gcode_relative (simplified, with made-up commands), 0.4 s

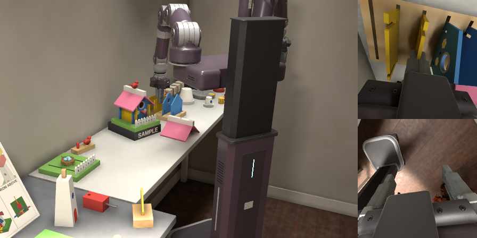R 192 -437 294, 0 -1 -100, 0 -100 1, 94. L 496 63 80, -1 0 -100, -87 -50 1, 5. Base. Camera -1333 1049 734, 80 -49 -34, -51 -86 4

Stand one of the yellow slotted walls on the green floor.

T2 G91 G1 X0.3 Y0.6 Z64.9 A0.0 B0.0 C0.0 S0.3
